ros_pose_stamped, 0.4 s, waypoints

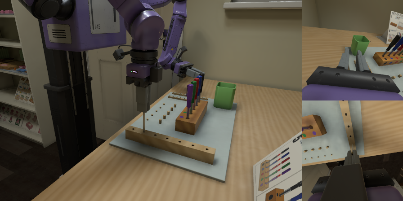R 424 -265 121, 0 0 -100, -4 -100 0, 5. L 498 208 109, 93 -31 -20, -32 -95 0, 24. Base. Camera 630 -701 333, -36 86 -37, 92 39 2
right_pose: {position: {x: 0.4243, y: -0.2650, z: 0.1207}, orientation: {x: -1.000, y: 0.019, z: 0.002, w: 0.001}}
right_gripper: {position: 0.0046}
left_pose: {position: {x: 0.4981, y: 0.2078, z: 0.1092}, orientation: {x: 0.766, y: -0.126, z: 0.623, w: 0.101}}
left_gripper: {position: 0.0237}
base: {forward: 0.0000, left: 0.0000, turn_left: 0.000}

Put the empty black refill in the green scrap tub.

right_pose: {position: {x: 0.4243, y: -0.2650, z: 0.1457}, orientation: {x: -1.000, y: 0.019, z: 0.002, w: 0.001}}
right_gripper: {position: 0.0000}
left_pose: {position: {x: 0.4973, y: 0.2079, z: 0.1088}, orientation: {x: 0.766, y: -0.124, z: 0.623, w: 0.099}}
